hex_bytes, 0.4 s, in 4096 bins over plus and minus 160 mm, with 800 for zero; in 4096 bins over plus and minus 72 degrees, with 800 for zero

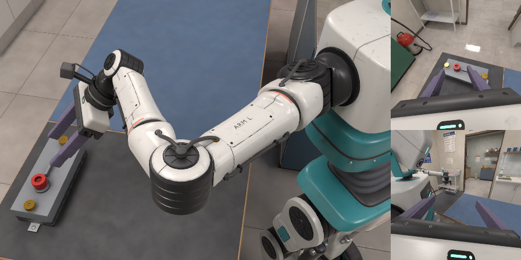R 482 455 915, -93 19 -31, -28 16 95, 128. L -312 691 520, -67 72 -20, -27 1 96, 70. Base. Camera 883, 0 77 64, 100 0 0

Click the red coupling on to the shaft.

done
